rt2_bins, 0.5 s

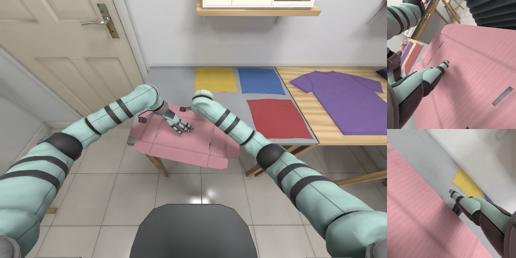R 604 -37 768, -1 0 -100, 98 -20 -1, 0, tips 54 80 67, 19 67 88, 4 71 94. L 525 100 765, 14 14 -98, 21 96 16, 25, tips 47 -87 62, 23 -120 83, 3 -130 84. Base. Head 0 45. Camera 182 1 1280, 54 0 -84, 0 -100 0

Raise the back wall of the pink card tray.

0 128 128 127 128 126 127 255 128 128 128 128 128 128 128 128 128 128 128 127 128 128 128 176 128 128 128 128 129 128 128 129 130 128 128 128 128 128
